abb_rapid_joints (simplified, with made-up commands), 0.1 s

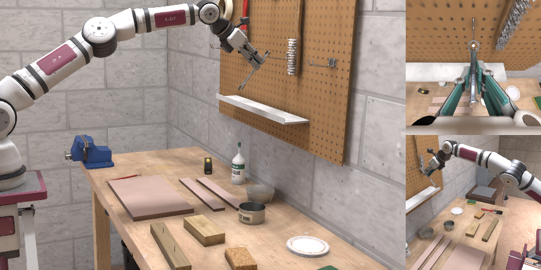R joints 73 54 -46 37 45 50 168, 136 -851 529, 0 -75 -66, -100 0 0, 12. Torso joints 586. Camera -1398 -8 697, 89 -38 -24, -39 -92 1
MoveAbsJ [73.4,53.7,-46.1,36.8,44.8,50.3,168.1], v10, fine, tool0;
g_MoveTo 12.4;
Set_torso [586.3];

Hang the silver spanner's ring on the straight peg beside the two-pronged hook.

MoveAbsJ [73.9,54.7,-45.9,35.9,45.0,50.0,168.3], v60, fine, tool0;
g_MoveTo 0.2;
